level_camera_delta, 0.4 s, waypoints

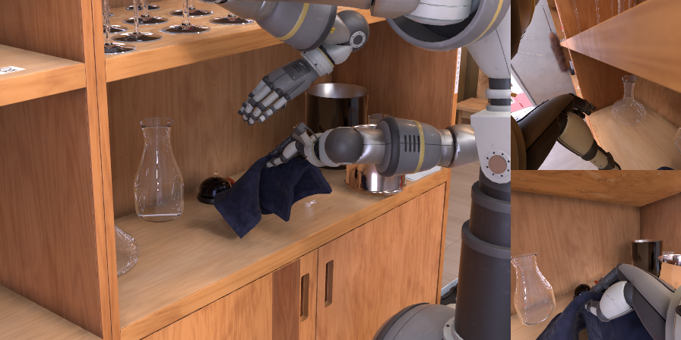R 33 568 1665, -77 61 20, 7 -22 97, 3, tips 15 31 104, 19 46 107, 8 47 106, -10 53 101, -23 69 92. L 17 402 1479, -40 85 35, 70 4 71, 81, tips 13 10 103, 18 -89 104, 3 -89 105, -11 -90 102, -24 -88 86. Camera 718, 0 33 94, 100 0 0

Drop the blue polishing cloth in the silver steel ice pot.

R547431549495516503497t505539474i496472485m496488493r500497499l500500500 L500501500
